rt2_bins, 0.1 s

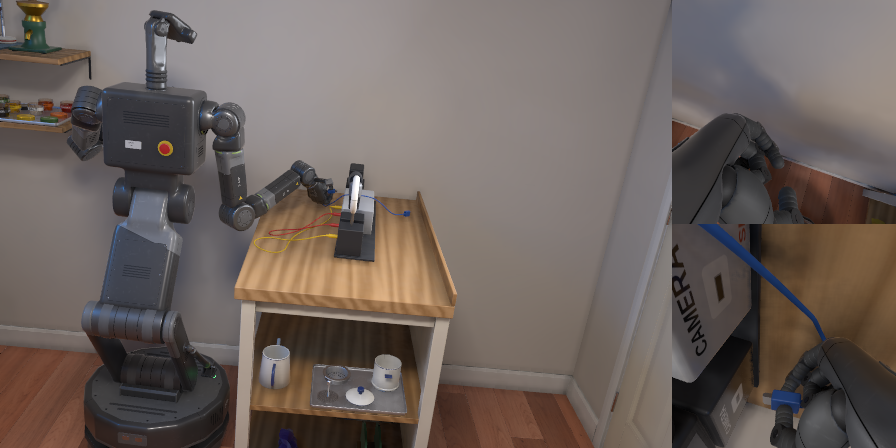R 412 -553 58, 88 -48 -2, -1 1 -100, 0, tips 16 36 106, 18 58 111, 6 45 63, -10 43 56, -22 41 51. L 446 103 161, -1 -54 -84, -66 -63 41, 10, tips 17 -29 106, 17 -65 108, 6 -43 74, -10 -40 66, -22 -39 60. Base. Camera -1966 -690 812, 94 4 -35, 8 -99 9

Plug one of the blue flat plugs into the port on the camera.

0 133 126 127 128 128 128 255 128 128 128 128 128 128 128 128 128 128 128 128 128 128 128 128 128 128 128 128 128 227 128 128 128 128 128 128 128 128 128 128 128 128 128 128 128 128 128 128
